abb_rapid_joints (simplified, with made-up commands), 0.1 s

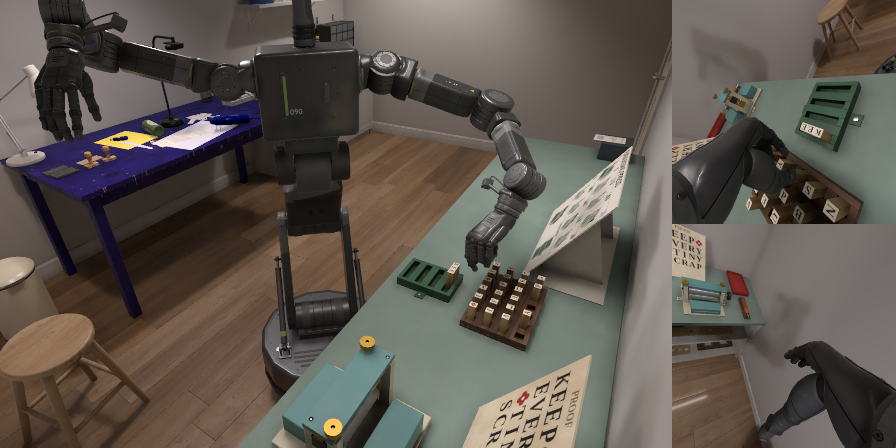R joints 10 107 15 101 102 -74 15, 394 -462 480, 0 0 -100, 100 0 0, 96, tips 15 -12 123, 21 106 124, 4 106 125, -13 107 122, -28 104 102. L joints 54 62 -68 76 112 -55 -80, 484 367 94, 15 5 -99, -27 96 1, 9, tips 15 -29 124, 16 -64 125, 6 -42 73, -10 -40 65, -21 -39 59. Torso joints 382. Base. Camera 1251 -73 722, -85 10 -52, 13 99 -3
T_ROB_R: MoveAbsJ [9.6,106.6,15.0,100.9,102.5,-74.2,15.2], v10, fine, tool0;
T_ROB_R: g_MoveTo 96.0;
T_ROB_R: Set_thumb [14.9,-12.0,123.1];
T_ROB_R: Set_index [21.1,105.6,124.2];
T_ROB_R: Set_middle [3.9,106.3,125.3];
T_ROB_R: Set_ring [-12.5,106.7,121.6];
T_ROB_R: Set_little [-28.2,104.4,102.2];
T_ROB_L: MoveAbsJ [53.6,62.3,-67.9,76.0,111.5,-54.9,-80.2], v10, fine, tool0;
T_ROB_L: g_MoveTo 8.8;
T_ROB_L: Set_thumb [15.0,-29.5,124.3];
T_ROB_L: Set_index [15.6,-64.2,125.1];
T_ROB_L: Set_middle [6.0,-42.3,72.6];
T_ROB_L: Set_ring [-9.8,-40.0,64.7];
T_ROB_L: Set_little [-21.3,-38.8,59.1];
Set_torso [382.3];
Set_base [0.0,0.0,0.0];

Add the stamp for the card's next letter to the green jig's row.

T_ROB_R: MoveAbsJ [9.7,106.5,14.9,101.0,102.3,-74.1,15.2], v10, fine, tool0;
T_ROB_L: MoveAbsJ [54.0,66.1,-71.6,80.8,101.6,-40.4,-50.6], v200, fine, tool0;
T_ROB_L: Set_thumb [15.1,-29.2,124.3];
T_ROB_L: Set_index [15.5,-63.9,125.0];
T_ROB_L: Set_middle [6.0,-43.3,73.6];
T_ROB_L: Set_ring [-9.8,-40.0,65.8];
T_ROB_L: Set_little [-21.3,-38.8,59.4];
